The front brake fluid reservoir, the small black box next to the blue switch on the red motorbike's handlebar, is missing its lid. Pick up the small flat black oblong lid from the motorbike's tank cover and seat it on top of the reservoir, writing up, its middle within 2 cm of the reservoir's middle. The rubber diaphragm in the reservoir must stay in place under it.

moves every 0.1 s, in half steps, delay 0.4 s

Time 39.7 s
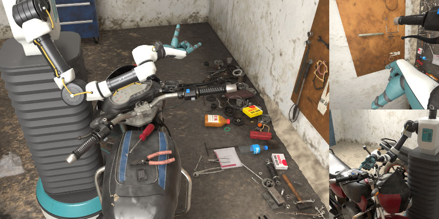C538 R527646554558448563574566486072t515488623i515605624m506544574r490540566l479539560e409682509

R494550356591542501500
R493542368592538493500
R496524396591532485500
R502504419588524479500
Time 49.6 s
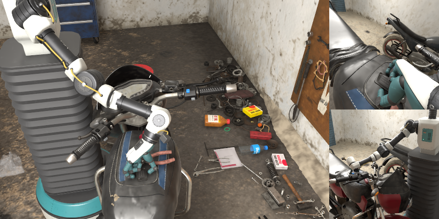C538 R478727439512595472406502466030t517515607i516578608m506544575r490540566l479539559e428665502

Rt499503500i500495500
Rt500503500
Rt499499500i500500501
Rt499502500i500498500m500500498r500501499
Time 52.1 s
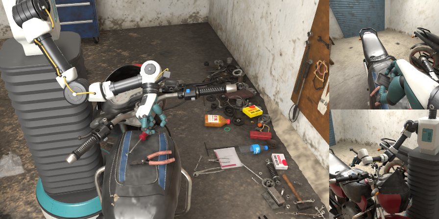C538 R495691464546580462436500423020t517522607i517570608m506545563r490542556l478542551e413679508

R510458598498462496500
R502464602500466500500
R496466607502468504500
R486474608503474510500
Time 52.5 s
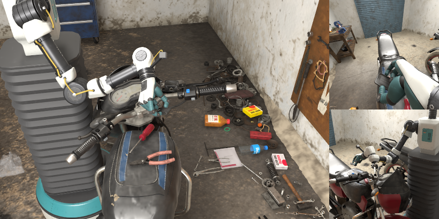C538 R500681483561575475462501407020t517522607i517570608m506544566r490542558l479541553e410684519

R482480602502482516500
R478488585502490516500
R480492562501494514500
R487496531501498508500
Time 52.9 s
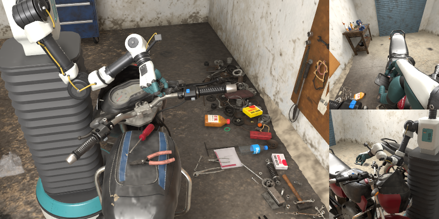C538 R501674505564576491486500401020t517522607i517570608m506544566r490542559l479541553e410687537

hold
hold
hold
hold
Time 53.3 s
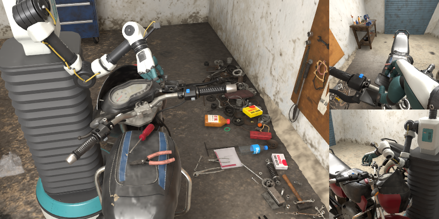C538 R497672521556583496492500400020t517522607i517570608m506544566r490542559l479541553e411685552

R496496504
hold
hold
hold
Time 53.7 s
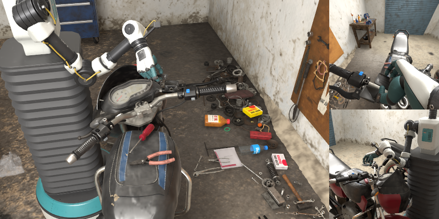C538 R496673521556583496492500400020t517522607i517570608m506544566r490542559l479541553e411685552

hold
R498498502
R498498502
R498498502
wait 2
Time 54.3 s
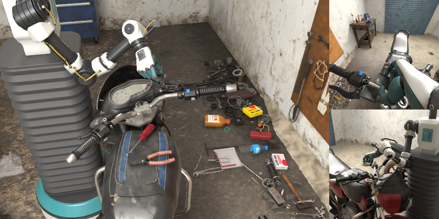C538 R496673521556583496492500400020t517522607i517570608m506544566r490542559l479541553e411685552

R509498507501498506500
R519500512501496510500
R528500517499494514500
R532504521500492516500
R536510523500492518500
R536516523502492518500
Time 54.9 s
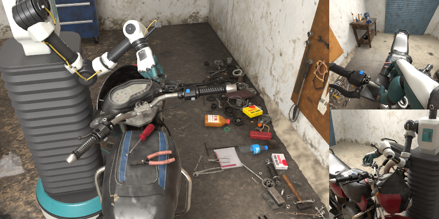C538 R498673522554584497493500400020t517522607i517570608m506544566r490542559l479541553e411685552

R528522519501494514500
R517526512499496510500
R507528507
R500524504500498502500
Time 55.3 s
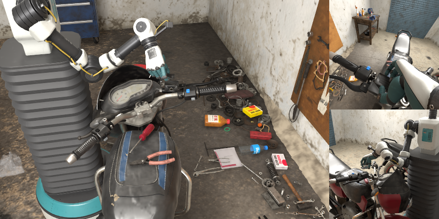C538 R506676526542591500499500400020t517522607i517570608m506544566r490542559l479541553e420679553

R498520502
R498514502
hold
Rt500503499
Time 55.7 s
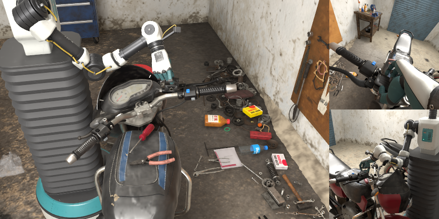C538 R508682528537593500501500400020t517522607i517570608m506544566r490542559l479541553e421678553

Rt500504499i501495499r500500499
Rt500504498m500501498r500500498l500500499
Rt500504499
Rt500501500i500498500m500500499r499500500
Rt500499500i500501500m500499501r500500501l500500501
Rt499496500i499503500m500499502
Rt499494500i499506500
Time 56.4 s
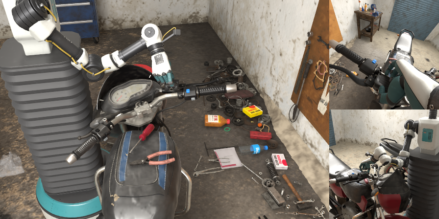C538 R508684528537593500501500400020t518522607i517570608m506545564r490542558l479541553e420679553

Rt496490505i498512505m500500504r500500502l501499502
Rt498493504i498509504m500500506r500500503l501498503
Rt499497503i499505503m500500506r499500504
R496492500m500500504r500500502l500499503
R494478501500500496500m500500502r500500502
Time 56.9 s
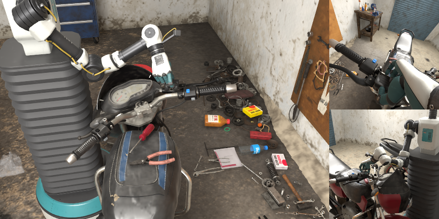C538 R508685528537593501501500400025t517518607i517573608m506544566r490542559l478541553e420679553

R490458497499502494500r500500502l500500502
R475440490501504488500m500500501
R460428480500506482500r500499501l500500501
R445432469500508478500r500499501l500500501
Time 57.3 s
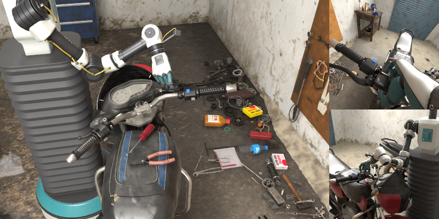C538 R508684528537593501501500400035t515512611i515582612m506543573r490542563l479539557e420679553

R434440464498508476500
R439456468498508478500r500499501
R451468475498508484500
R473482487499506490500
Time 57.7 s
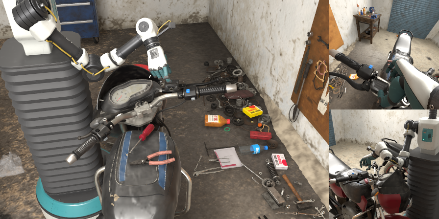C538 R504674525544590500499500400035t515513611i515582612m506543574r490542564l479539559e419680553

R490492497
hold
hold
hold
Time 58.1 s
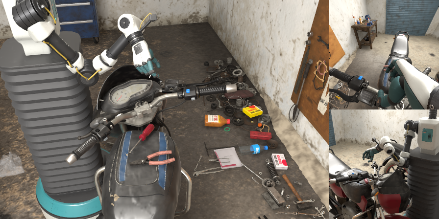C538 R492664518558581496493500400035t515513611i515582612m506543574r490540566l478539559e413684550

hold
hold
hold
hold
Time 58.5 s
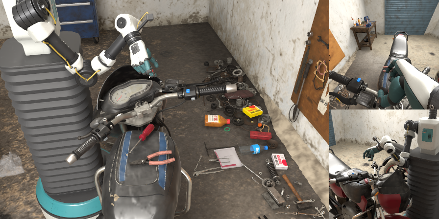C538 R492664518559581495492500400035t515513611i515582612m506543574r490540566l478539559e413684550

hold
hold
hold
hold
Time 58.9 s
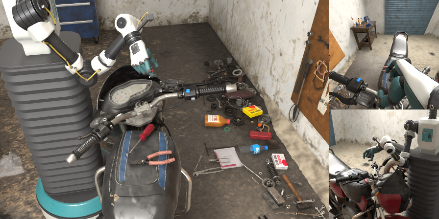C538 R492664518559581495492500400035t515513611i515582612m506543574r490540566l478539559e413684550

hold
hold
hold
hold
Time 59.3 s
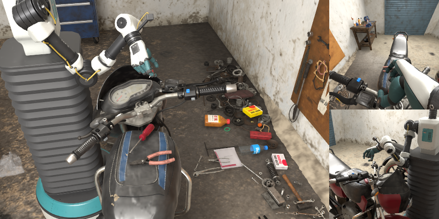C538 R492664518559581495492500400035t515513611i515582612m506543574r490540566l478539559e413684550

done
